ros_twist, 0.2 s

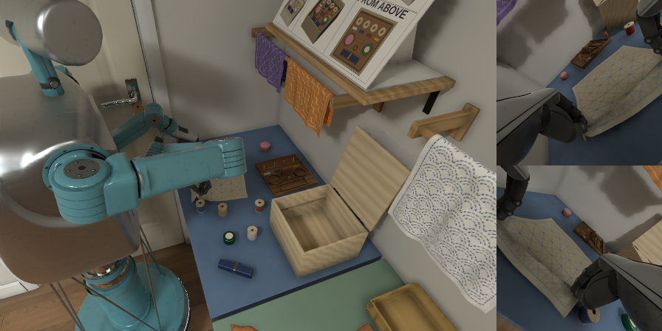R 364 -5 40, 1 0 -100, 96 -27 1, 0, tips 13 48 120, 21 52 124, 3 55 124. L 424 191 42, 1 0 -100, -97 26 -1, 0, tips 15 -46 122, 21 -55 125, 5 -51 123. Base. Camera 119 -704 807, 41 63 -67, 85 -53 2

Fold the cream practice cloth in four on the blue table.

right_twist: {linear: {x: 0.014, y: -0.002, z: 0.038}, angular: {x: 0.00, y: -0.08, z: 0.03}}
right_gripper: {position: 0.000}
right_thumb: {thumb_x: 0.000, thumb_y: 0.000, thumb_z: 0.000}
right_index: {index_x: 0.000, index_y: 0.000, index_z: 0.000}
right_middle: {middle_x: 0.000, middle_y: 0.000, middle_z: 0.000}
left_twist: {linear: {x: 0.007, y: -0.005, z: 0.041}, angular: {x: -0.01, y: -0.08, z: 0.02}}
left_gripper: {position: 0.000}
left_thumb: {thumb_x: 0.000, thumb_y: 0.000, thumb_z: 0.000}
left_index: {index_x: 0.000, index_y: 0.000, index_z: 0.000}
left_middle: {middle_x: 0.000, middle_y: 0.000, middle_z: 0.000}
cmd_vel: {linear: {x: 0.000, y: 0.000}, angular: {z: 0.00}}
